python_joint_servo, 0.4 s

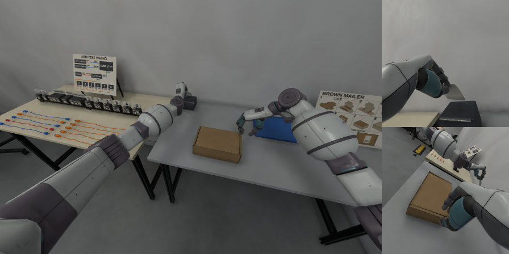R joints 75 32 -40 81 82 -81 -48, 799 -145 142, 1 4 -100, 19 98 4, 24, tips 21 36 153, 30 80 155, 6 80 154. L joints 78 25 -52 54 -48 -30 117, 1110 283 173, 84 -2 -55, -52 -32 -79, 0, tips 20 -51 153, 30 -65 153, 6 -74 153. Torso joints 468. Base. Camera 204 20 655, 73 18 -66, 24 -97 0
right.servo_j([1.312, 0.564, -0.692, 1.418, 1.426, -1.416, -0.846])
right.gripper.move(0.024)
right.move_thumb(0.021, 0.036, 0.153)
right.move_index(0.030, 0.080, 0.155)
right.move_middle(0.006, 0.080, 0.154)
left.servo_j([1.365, 0.437, -0.899, 0.949, -0.841, -0.526, 2.042])
left.gripper.move(0.000)
left.move_thumb(0.020, -0.051, 0.153)
left.move_index(0.030, -0.065, 0.153)
left.move_middle(0.006, -0.074, 0.153)
torso.move(0.468)
base.move(0.000, 0.000, 0.000)

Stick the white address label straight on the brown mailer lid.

right.servo_j([1.312, 0.566, -0.692, 1.422, 1.426, -1.416, -0.844])
right.move_thumb(0.022, 0.036, 0.154)
right.move_middle(0.006, 0.079, 0.154)
left.servo_j([1.325, 0.470, -0.897, 1.082, -0.763, -0.597, 1.952])
left.move_thumb(0.022, -0.057, 0.151)
left.move_index(0.029, -0.061, 0.152)
